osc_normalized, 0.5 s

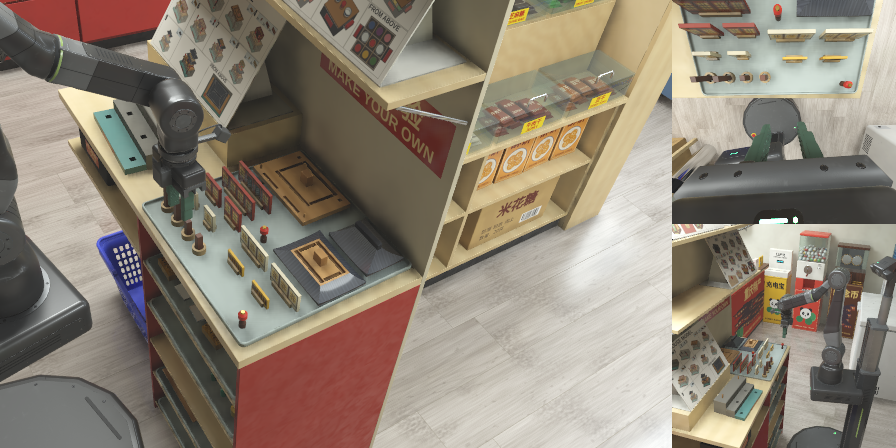R 354 -171 208, 0 -1 -100, -10 -100 1, 37. Base. Camera -240 -1009 1179, 57 44 -69, 70 -70 12

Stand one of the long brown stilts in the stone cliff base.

[0.326, 0.606, -0.236, 0.009, 0.002, -0.064, 0.33, 0.000, 0.000, 0.000]
